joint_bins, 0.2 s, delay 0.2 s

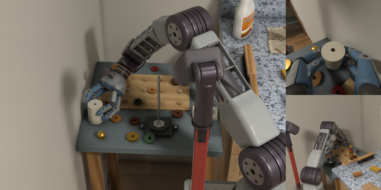R joints -38 52 84 58 79 -48, 645 527 36, -71 50 -50, 57 82 1, 38, tips 18 -27 146, 18 27 146, -18 29 146, -18 -30 146. Torso joints 299. Camera -563 249 1118, 77 7 -64, 8 -100 -2

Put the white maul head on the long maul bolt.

130 118 131 122 136 130 47 128 128 128 128 128 128 128 128 128 128 128 128 128
